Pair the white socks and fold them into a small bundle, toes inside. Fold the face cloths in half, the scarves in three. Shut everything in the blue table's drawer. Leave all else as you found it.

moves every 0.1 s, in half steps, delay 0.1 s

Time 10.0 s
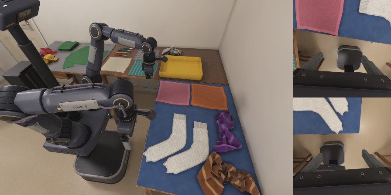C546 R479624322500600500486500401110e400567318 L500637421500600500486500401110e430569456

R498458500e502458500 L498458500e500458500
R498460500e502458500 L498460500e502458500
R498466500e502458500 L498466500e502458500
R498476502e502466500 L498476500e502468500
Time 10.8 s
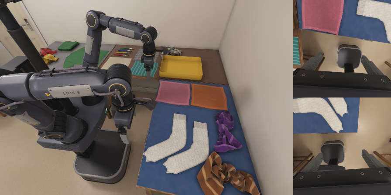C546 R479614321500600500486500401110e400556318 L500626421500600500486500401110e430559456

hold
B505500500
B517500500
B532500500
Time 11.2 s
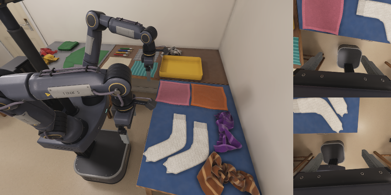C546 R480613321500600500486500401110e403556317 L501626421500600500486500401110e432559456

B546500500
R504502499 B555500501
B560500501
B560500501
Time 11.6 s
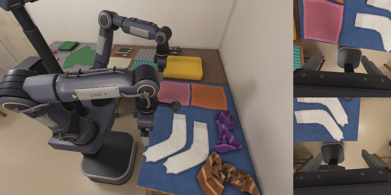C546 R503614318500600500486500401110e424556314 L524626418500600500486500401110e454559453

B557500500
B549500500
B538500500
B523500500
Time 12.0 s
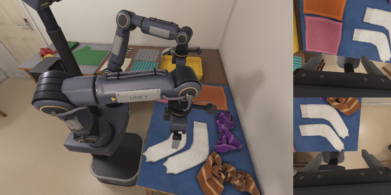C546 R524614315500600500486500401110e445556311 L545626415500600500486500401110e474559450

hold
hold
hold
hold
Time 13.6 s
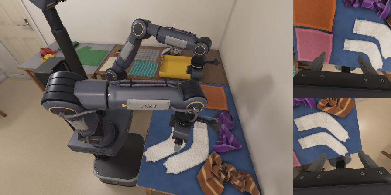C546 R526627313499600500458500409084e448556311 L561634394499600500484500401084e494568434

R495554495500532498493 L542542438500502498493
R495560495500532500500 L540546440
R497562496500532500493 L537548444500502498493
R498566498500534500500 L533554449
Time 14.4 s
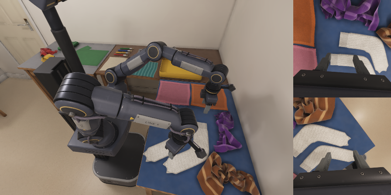C546 R525654311500600500420500440055e456558312 L576656372499600500481500402055e510588414

R498570500500534498493 L513562478500502498493
R498572500500532500500 L510564486
R498574500500530500500 L507566491
R498580500500522500500 L501574496
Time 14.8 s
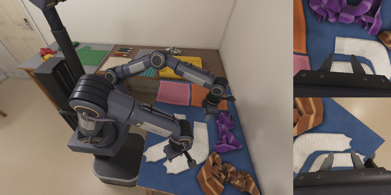C546 R525670311500600500408500460048e464561313 L578670368500600500480500402048e514596411

R498578502500512498500 L498576498500502500500
R498574502 L498572500
R498560500 L498560502
R498546500500500500500 L498546502
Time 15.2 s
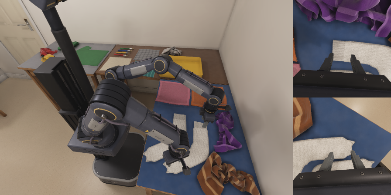C546 R525685311500600500406500465048e474566314 L578685368500600501479501402048e516602409

R498530502 L498532502
R498514502 L496518501
R498504502
hold
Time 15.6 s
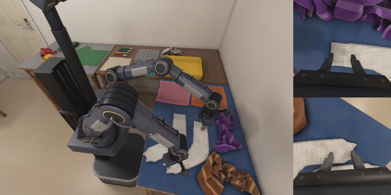C546 R525690311500600500406500466048e477569314 L578690368500600500479500402048e517604409

L498496502
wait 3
R498496502 L496496503
hold
hold
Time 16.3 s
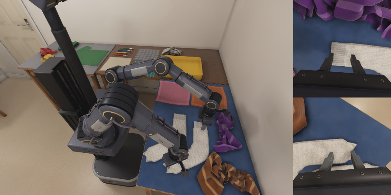C546 R525689311500600500406500466048e477568314 L578689368500600500479500402048e517603410

hold
R498500500 L498500502
R498508500 L498508502
R498516502 L498516502
R498518502 L498520500
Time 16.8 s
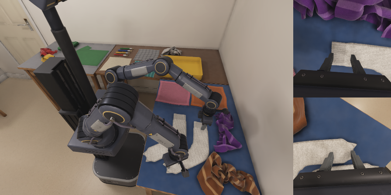C546 R525690311500600500406500466048e478569314 L578690368500600500479500402048e517604409

R498514502 L498516500
R498510500 L498510502
R498506500 L498506502
R498504500 L498506502
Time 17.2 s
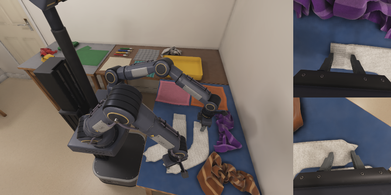C546 R525694311500600500406500466048e480571314 L578694368500600500479500402048e518606409

R498502502 L498506500
R498504502 L498506502500500500497
R500504502500500500497 L498504502500500500508
R500504500500500500496
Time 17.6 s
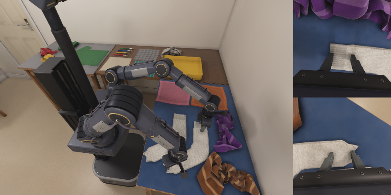C546 R525695311500600500406500466048e480571314 L578695368500600500479500402048e518606409

R498504500500500500508
L498506500
L498506500500500500490
L498506502500500500490
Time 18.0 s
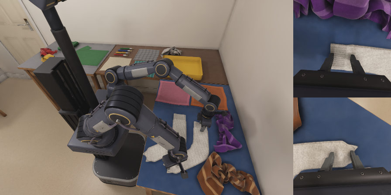C546 R525695311501600501406501466045e481571314 L578695368500600500479500402046e518607409

L498506502498500500490
hold
L498506500500500500505
L496506501500500500509
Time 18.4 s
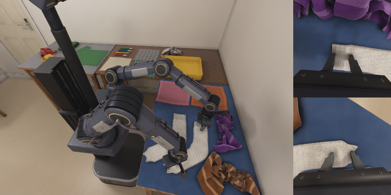C546 R525695311500600500406501466045e481571314 L578695368500600500479500402037e518606409

hold
hold
hold
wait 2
R498504500498500500494 L498504502500500500494
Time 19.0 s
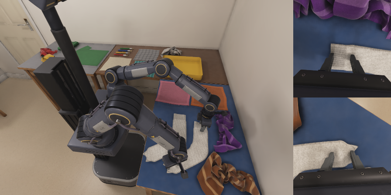C546 R525695311500600501406501466045e480571314 L578695368500600500479500402046e518606409

hold
L496506501
hold
L496504501
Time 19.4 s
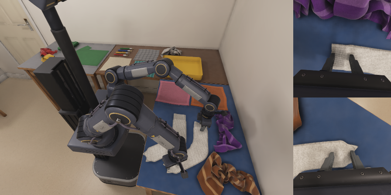C546 R525695311501600500406501466042e481571314 L578695368501600500479500402040e518606409

R496504501
R496504501500500502493 L498506500500500502492
hold
L496504501
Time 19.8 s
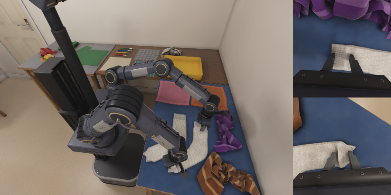C546 R525695311500600500406500465034e481571314 L578695368500600500479500402039e518607409

hold
R496504501500500500492 L496506503500500500493
hold
L496504503
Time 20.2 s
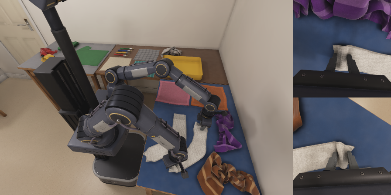C546 R526695311501600500406501465027e481571314 L578695368500600500479500402027e518606409

hold
R494504501500500502493 L496504501500500500493
hold
hold
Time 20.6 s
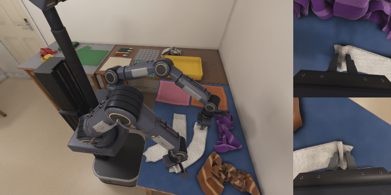C546 R526695311501600500406501465020e481571314 L578695368500600500479500402020e518606409

L498506502
R496504501498500500493 L498506502500500500492
hold
L496504501
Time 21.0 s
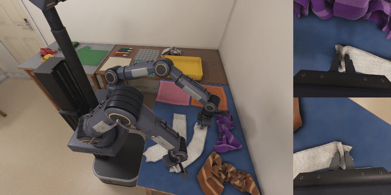C546 R526695312501600500406501465014e481571314 L578695368501600500479500402013e518606409

hold
R494504501500500502494 L496506503500500502495
hold
L498504502
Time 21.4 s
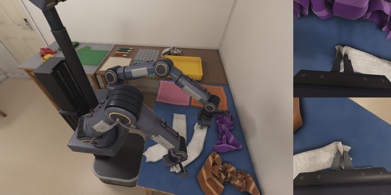C546 R526695312501600500406501465008e481571314 L578695368500600500479500402008e518606409

L498504502500500500500
hold
L496506503
hold
L498504502
hold
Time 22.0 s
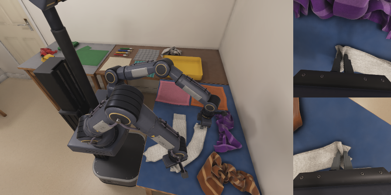C546 R526695312501600500406501465008e481571314 L578695368500600500479500402008e518606409

R496506501
L496506503
R494504499 L498506502500500500495
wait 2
R496504501500500502495 L496504503
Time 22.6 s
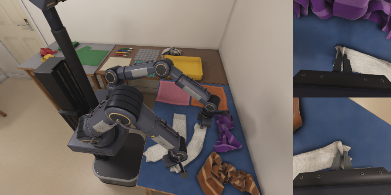C546 R526695312501600500406501465007e481571314 L578695368500600500479500402003e518606409

hold
hold
hold
L498506502
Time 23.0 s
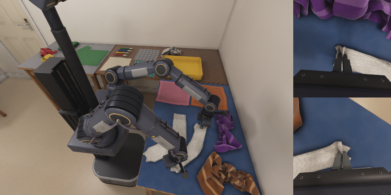C546 R526695312501600500406501465004e481571314 L578695368500600500479500402003e518606409

hold
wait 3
L496504503
hold
hold
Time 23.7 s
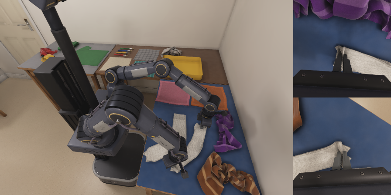C546 R526695312500600500406501465004e481571314 L578695368500600500479500402003e518606409

hold
L498506502
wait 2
R496498501 L496498501
R496488503 L496488501
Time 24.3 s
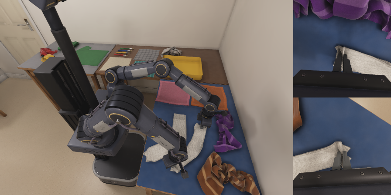C546 R526695312501600500406501465004e480571314 L578695368500600500479500402003e518606409

R497474505 L496474499
R497462506 L494460497
R497450508 L489450495
R498446512 L486444498
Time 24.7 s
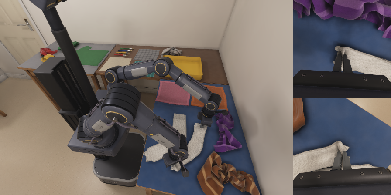C546 R525689312500600500406500465004e476568315 L577689367500600500479500402003e516602409

R492448517 L475448506500498500500
R483456521498498500500 L463456509
R473464522498496500500 L454466515500496500500
R465474523 L448474519
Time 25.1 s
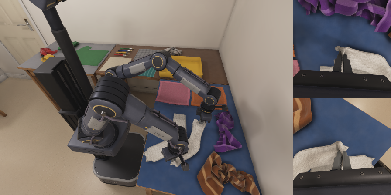C546 R523679316500600500407500465004e468562317 L572679368500600500480500402003e512591413

R461482522500496502500 L446482522
R459488522 L444486522500498500500
R462492519500498500500 L452492519
R468496517 L460494518500498502500
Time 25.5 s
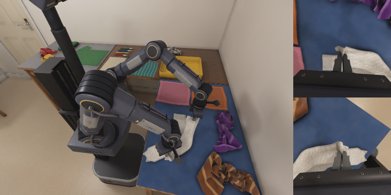C546 R515676320499600500407499462004e462559317 L561676372500600500482500402003e506581418

R475496512500498500500 L468496515
R483498508 L477498511
L489500506
L494500503
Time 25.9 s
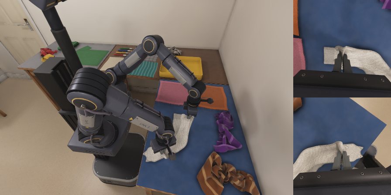C546 R511675322500600500408500461004e459558317 L555675375500600500483500401003e504578420

hold
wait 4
L500500500
hold
hold
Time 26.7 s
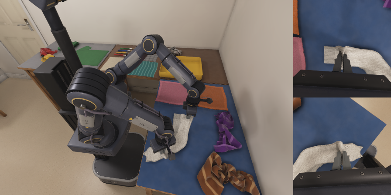C546 R511675322500600500408500461004e459558317 L555675375500600500483500401003e504578419

L498498500
hold
R496500503 L496500503
R493504505 L493504505
R489508508 L489508508
R485512510 L485512510
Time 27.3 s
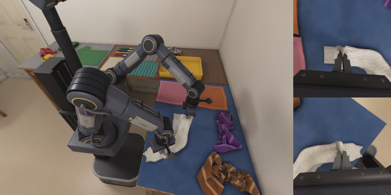C546 R510676323500600500408500461004e459558317 L554676375499600500483500402003e504578420

R482518515 L482518515
R480524517 L478524517
R480530517 L480528515
R480532513 L482532513
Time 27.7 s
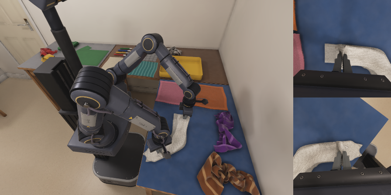C546 R506681326500600500408500461004e462559319 L550681378500600500483500401003e503577421

R484534512 L484536512
R485536510 L486536512
R489534508 L489532508
R491530505 L493530505
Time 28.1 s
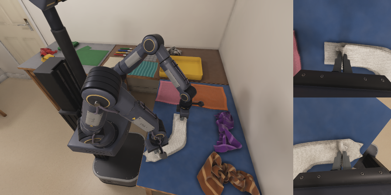C546 R504689328500600500408499461004e468561321 L548689380499600500483500401003e505579421

R495522505 L494524503
R496516503 L496518503
R498510502 L496508503
L498504502
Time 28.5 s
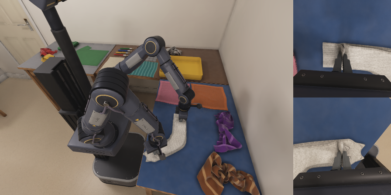C546 R503693328500600500408499461004e471563323 L547693381499600500483500401003e506580420

R498500500
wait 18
R498500502500500500510 L498500500500500500510
R498500502500500500507 L498500500500500500507
hold
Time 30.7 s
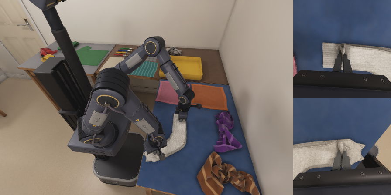C546 R503693328500600500408500462004e472563323 L547693381499600500483500401003e506581420

hold
R498498500500500500508 L498498500500498498512
R496498499 L499498504
R490498499500500500522 L497498510500500500522
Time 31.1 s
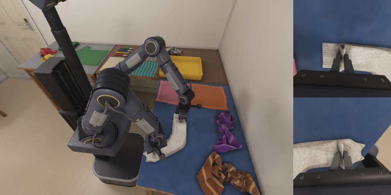C546 R503693328499600500408499461011e472563323 L547693380500600500484500401010e506580420

R486500498 L498498514
R486498498500500500516 L498498514498500500521
R488498498 L500498512
R488498498500500500509 L498498512500500500505
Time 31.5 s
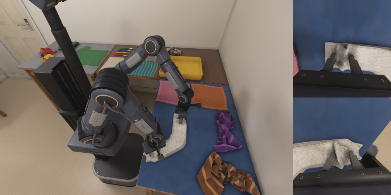C546 R501693328499600500408499462046e470562322 L547693383500600500483500401046e506580422

R486496498 L498500512
R486492498500500500506 L500500514
R488488498 L502498512
R490486497 L501498510
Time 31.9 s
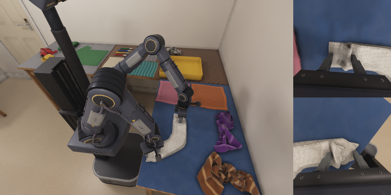C546 R498692327499600500408499462061e468561321 L547693386500600500483500401051e506579423

R494486497 L499490506
R496488499 L499480504
R498492500 L498480500
hold
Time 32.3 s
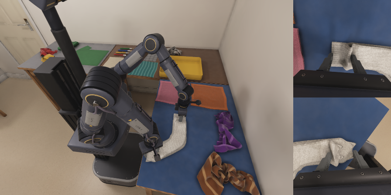C546 R497690327500600500408500461061e465560321 L548691387500600500483500401051e505578424

L498496500
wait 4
R498500500
hold
hold
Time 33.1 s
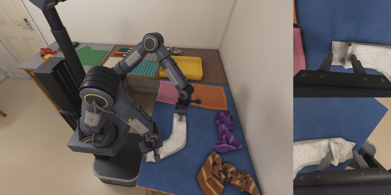C546 R497690327499600500408499462061e465560321 L548690387500600500483500401051e504578424

R498506500
R498512500
R498518500 L500500500
R498524502
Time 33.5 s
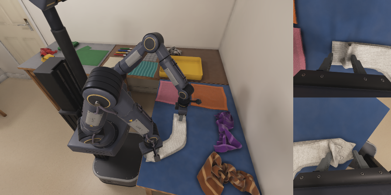C546 R497692327499600500408499462061e468561321 L548690387500600500483500401051e504578424

R498528502
R500528500 L498498500
R498534500
R498544500498500502500 L500500498500500500497
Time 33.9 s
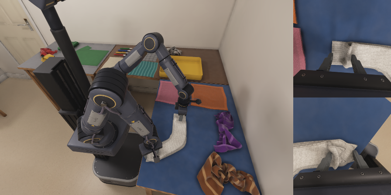C546 R497695327502600501408502462059e471562321 L547690386500600500483500401051e505578424

R498556500
R502502500500500500500 L500500500
R500500500
R500502500500500500500
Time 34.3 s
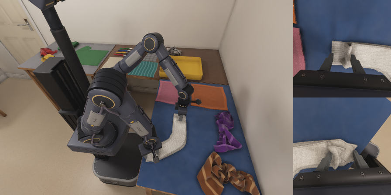C546 R497694327502600501408502462060e470562321 L547690386500600500483500401048e505578424

L500498500
R500502500500500500500
hold
R498500500500500500500
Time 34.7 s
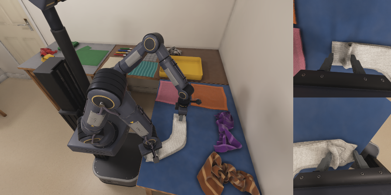C546 R497694327502600501408503462060e470562321 L548690386500600500483500401048e505578424

hold
hold
hold
hold
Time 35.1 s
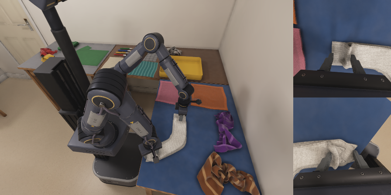C546 R497694327502600501408503462061e469562321 L548690386500600500483500401048e505578424

L498500500
R500500500500500500492 L498500500500500500471
hold
hold
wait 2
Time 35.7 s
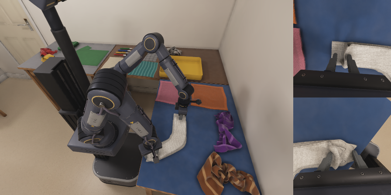C546 R498694327503600502408503462053e470562321 L548690386500600500483500401019e505578424

R496502501
L498502500
L498504500
L498506502
L498504502
